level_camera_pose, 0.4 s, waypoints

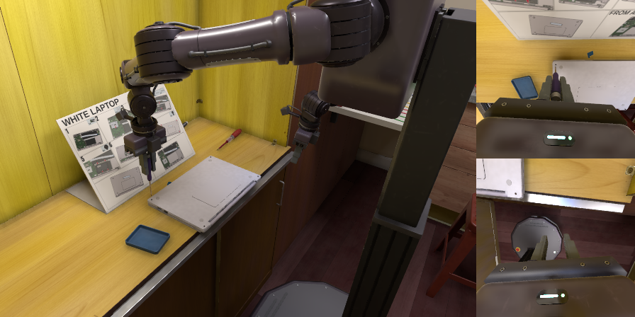R 232 659 1064, -16 99 6, 38 0 92, 32. L -229 606 880, 0 100 0, 62 0 79, 15. Base. Camera 1501, 3 54 84, 100 -5 0
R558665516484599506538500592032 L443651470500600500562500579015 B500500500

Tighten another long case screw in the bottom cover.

L444648470500600500562500579000
